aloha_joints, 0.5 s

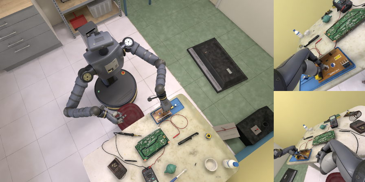R joints 35 61 -15 124 71 -56 88, 533 -195 912, 24 88 -42, 95 -29 -8, 0, tips 21 44 80, 18 48 125, 6 44 75, -10 40 66, -22 39 60. L joints 77 21 -58 79 46 -81 37, 687 82 818, 6 -1 -100, -98 17 -6, 0, tips 14 -39 124, 18 -49 125, 7 -43 69, -10 -40 61, -21 -40 55. Torso joints 451. Base. Camera 847 -287 2137, -31 22 -93, 65 76 -4
[1.338, 0.367, -1.009, 1.384, 0.799, -1.421, 0.648, 0.00, 0.014, -0.039, 0.124, 0.018, -0.049, 0.125, 0.007, -0.043, 0.069, -0.010, -0.040, 0.061, -0.021, -0.040, 0.055, 0.618, 1.060, -0.261, 2.163, 1.232, -0.971, 1.542, 0.00, 0.021, 0.044, 0.080, 0.018, 0.048, 0.125, 0.006, 0.044, 0.075, -0.010, 0.040, 0.066, -0.022, 0.039, 0.060, 0.451, 0.000, 0.000, 0.000]

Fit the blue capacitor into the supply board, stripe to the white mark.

[1.372, 0.469, -0.935, 1.263, 0.914, -1.419, 0.431, 0.22, 0.014, -0.022, 0.124, 0.015, -0.072, 0.126, 0.006, -0.043, 0.074, -0.010, -0.040, 0.064, -0.021, -0.039, 0.059, 0.615, 1.061, -0.260, 2.164, 1.232, -0.969, 1.542, 0.00, 0.021, 0.044, 0.081, 0.018, 0.048, 0.125, 0.006, 0.044, 0.074, -0.010, 0.040, 0.066, -0.022, 0.039, 0.059, 0.451, 0.000, 0.000, 0.000]
